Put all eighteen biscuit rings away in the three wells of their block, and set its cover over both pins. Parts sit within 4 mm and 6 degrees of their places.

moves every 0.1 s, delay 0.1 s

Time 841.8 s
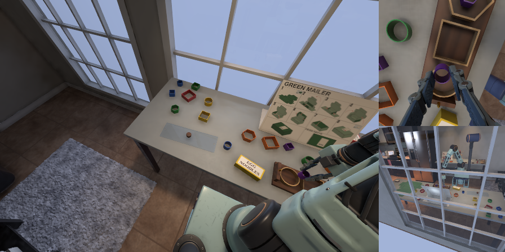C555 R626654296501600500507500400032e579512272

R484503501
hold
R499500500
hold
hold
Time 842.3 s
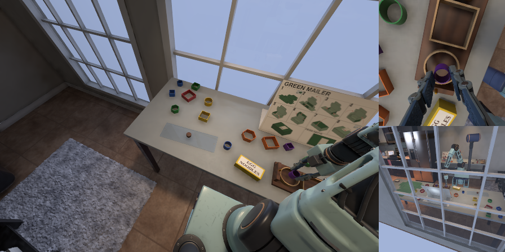C555 R620655296500600500507500400032e578511273

R500503501
R500506501
R500509501
R500512500
R500515500
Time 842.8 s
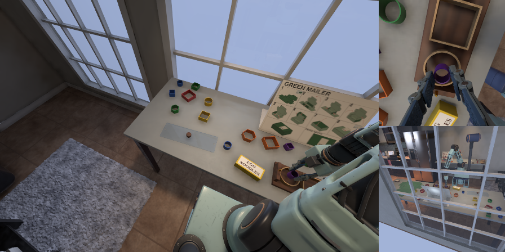C555 R620659296500600500507500400032e581513275

R500515500
R500513500
R500509500
R500504500
R500501500
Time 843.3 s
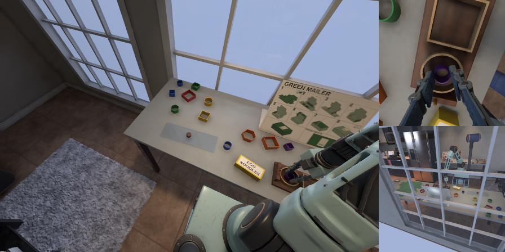C555 R620664296500600500507500400032e584516277

hold
hold
R500501500500501500517
hold
R500501500500500500500
hold
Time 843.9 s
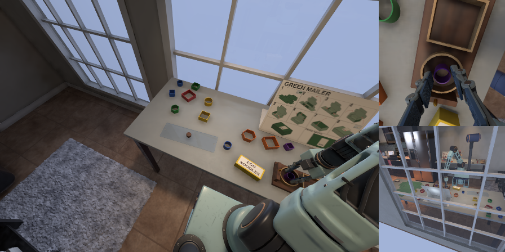C555 R620665296500600500506500400049e585517277

R500494500
R500484500500499500500
R503482508500498500500
R509488522500497500500
R516496536500497500500
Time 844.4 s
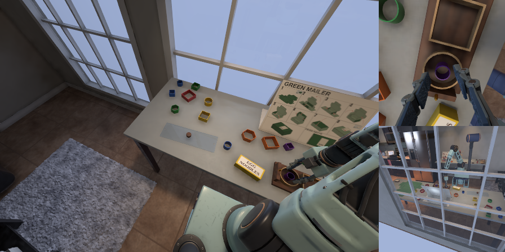C555 R621659299500600500508500400049e581514277

R520500544500497500500
R521500548
R522500550500498500500
R521502547500497500500
R519504543501497500500e513521518
